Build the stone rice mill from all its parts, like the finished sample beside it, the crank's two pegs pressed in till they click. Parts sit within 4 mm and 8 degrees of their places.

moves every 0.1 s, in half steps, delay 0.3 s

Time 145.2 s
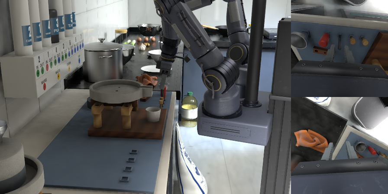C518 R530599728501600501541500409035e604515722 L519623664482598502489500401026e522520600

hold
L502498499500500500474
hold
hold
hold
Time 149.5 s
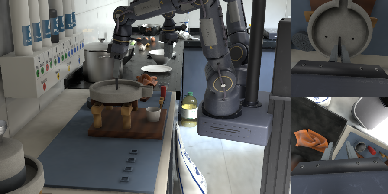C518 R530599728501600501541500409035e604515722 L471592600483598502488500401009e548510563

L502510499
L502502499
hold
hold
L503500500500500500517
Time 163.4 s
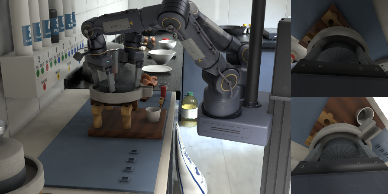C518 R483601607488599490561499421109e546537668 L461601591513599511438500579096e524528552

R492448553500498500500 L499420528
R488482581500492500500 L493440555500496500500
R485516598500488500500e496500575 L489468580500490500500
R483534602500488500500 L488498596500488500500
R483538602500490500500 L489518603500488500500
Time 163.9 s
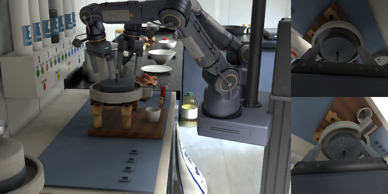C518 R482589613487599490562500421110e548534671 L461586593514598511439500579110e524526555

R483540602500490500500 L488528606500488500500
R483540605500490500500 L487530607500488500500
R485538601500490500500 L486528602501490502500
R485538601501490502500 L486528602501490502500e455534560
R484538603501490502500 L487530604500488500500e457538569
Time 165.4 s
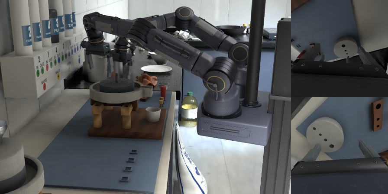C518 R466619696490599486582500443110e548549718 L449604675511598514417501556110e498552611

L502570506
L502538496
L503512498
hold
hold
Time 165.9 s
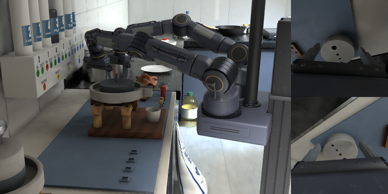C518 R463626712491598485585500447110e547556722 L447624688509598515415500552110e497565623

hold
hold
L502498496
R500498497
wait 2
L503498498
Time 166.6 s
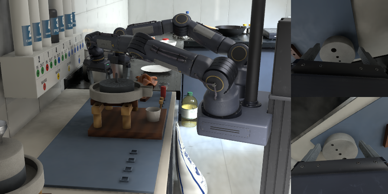C518 R463625712491599485585500447110e547556722 L447626688509598515415500552110e497566623

hold
R502508499 L505508496
R502526499e491522504 L509524498498500501500
R500538500e492528506 L507534500
R500540500e491528504 L504540499
R499528496500500500486 L504530499500500500486
R497514492 L508514504
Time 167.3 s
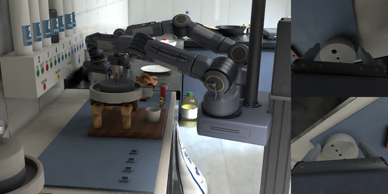C518 R463628712491599485585500447110e546558722 L447628687509599515415500553110e497566622

R494500489 L509500508
R495498486 L510498510
R495498486 L515498517
R493498483 L517498520
R490498480 L519498523
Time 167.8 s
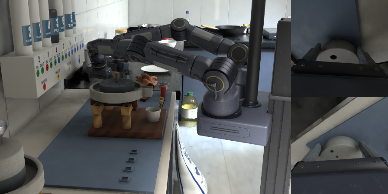C518 R462634711491599485585500447110e544562722 L448635688508599514415500552100e496568622

hold
hold
R492482479 L519480523
R493464480 L521462522
R498444474 L526444518
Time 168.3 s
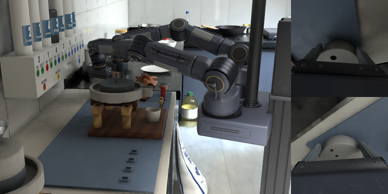C518 R462634710493599488585499447108e543562720 L448634688507599512415500552098e497568623

R505430469 L534434512
R509420466 L539424509
R514412465 L542416509e507462482
R515406464 L544410510
R515408464 L545410507
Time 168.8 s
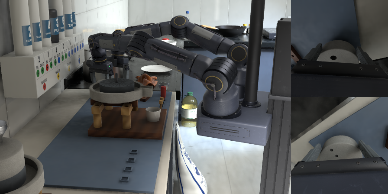C518 R463627711494599489585499447108e545557720 L449626688507599511415500552098e498563622

R516408461 L545412507
R516408461 L546412506
R514410452 L545414497
R513414443 L543418488
R511424427 L540428473
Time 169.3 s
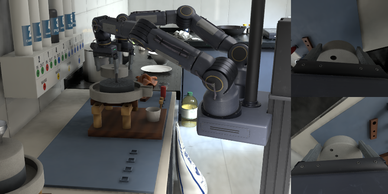C518 R469606707494599489585499447108e552545720 L455606685507599511414500552098e500550616

R507434412 L538436460
R503448403 L534450448
R500460398e491492472 L530462443
R497468395 L528472440
R496474394 L526476441
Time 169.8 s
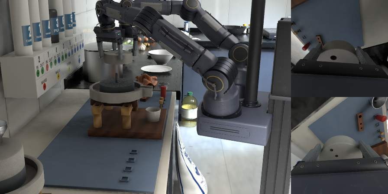C518 R475588697494599489585499447108e556536715 L461588674506599511414500552098e504538605

R495474392 L526478438508504494497e513482433
R496476391 L526478438
R496476391 L526478438
R496476394 L526478441
R494476395 L527476443
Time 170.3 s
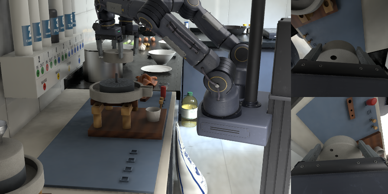C518 R476583675495599489585499447108e554533706 L462583653506599511414500551099e509530586

R494476395 L526478441
R496476396 L527478443
R496476394 L527478443
R494476395 L527478443508506494500
R494476395 L526478444
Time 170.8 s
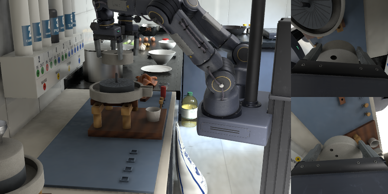C518 R477580653495599489585499447108e550533693 L463580630506599511414499551099e518524570

R494476398 L527480445
R494476398 L527480445
R494476398 L527480445
R494478400 L526480448
R494482418 L525484467
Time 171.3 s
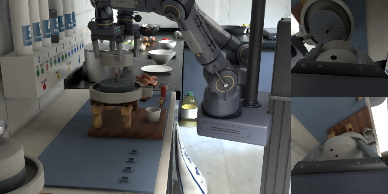C518 R478577630495599490585499448108e546535676 L464576607505599511414499551099e529520561

R492488436 L524490485
R491498454 L524500502
R491504464 L524508512
R491500474 L524504522
hold
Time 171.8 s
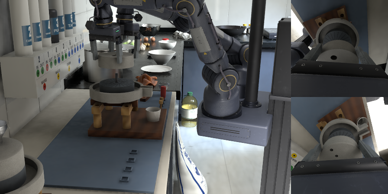C518 R479575612495599490585499447108e545543656 L465574589505599511414499551099e536517557

hold
R491490482493504510500 L521496529510508493500
R491494482 L521500529511510492500
R491496482494504509500 L521502529513508490500
R491496482494504509500 L523504531513508490500
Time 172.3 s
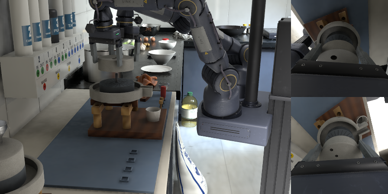C518 R479577610495599490585498448108e545544655 L465576587505599511414499550099e537517556

R491496482494504509500 L523504531511508492500
R491496482 L523504531511508492500
R491500482 L523506531511508492500
R491502482492502509500 L523508528
R491504482 L523510528e488510491
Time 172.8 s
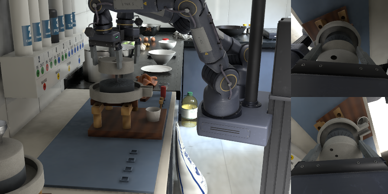C518 R479579610496600493584500446108e545544655 L465579587506599514414498552099e537517556

R490506480 L521510529
R491498482 L521504529
hold
hold
hold
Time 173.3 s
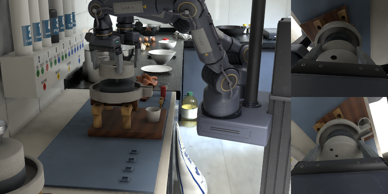C518 R479583610496600494584500446108e544544657 L465583587506599514415498552099e536518554

R489502481 L520508527
R489516481 L520522527
R489518481490502510500e493502518 L521524529
R491510482 L521516529
R491506482 L523514528
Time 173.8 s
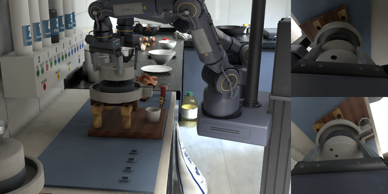C518 R479586610496600494584500446108e544543658 L465586587506599515415497552099e536518554

R490504480 L523512528
R490498480 L522504526
hold
R490498480
hold
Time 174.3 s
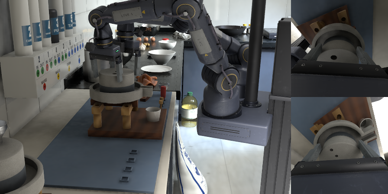C518 R479591610496600493584500446108e543543662 L465591587506599514415498552100e535519554

R491498482
R494498485 L518500521
R494498489 L513500515
R496498491 L512500509
R498498494496502508510 L508500504506506495510
R500498497 L507500500
R500494497 L506496498
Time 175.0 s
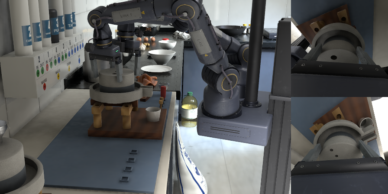C518 R479591610495599491584500446108e543542663 L465591587508598516415498552100e534520553

R500474497498500504500 L504476499
R499452496 L503454500
R502442499 L503442500
R502446503 L504446502
R504468502 L504468502
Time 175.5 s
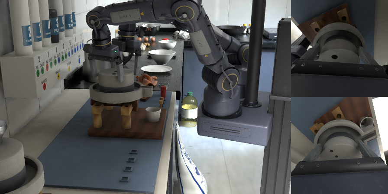C518 R479589610493599490584501445110e544541665 L465590587510598518416498554110e534520553

L503488500
R503498500
hold
hold
hold
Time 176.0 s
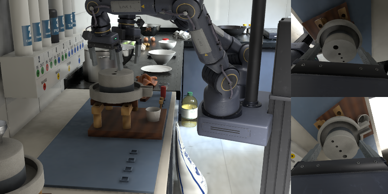C518 R479579609492599490584501445110e545541660 L465579587510598518416498554110e535519554

hold
R505498504 L502498503
L502498506
R504498505
hold
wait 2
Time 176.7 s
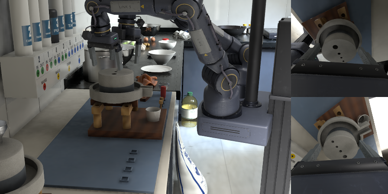C518 R479579610492599490584501445110e545540661 L465579587510598518416498554110e534519554

B500500495
B500500480
B500500463
B499500454
B499500456
B500500469
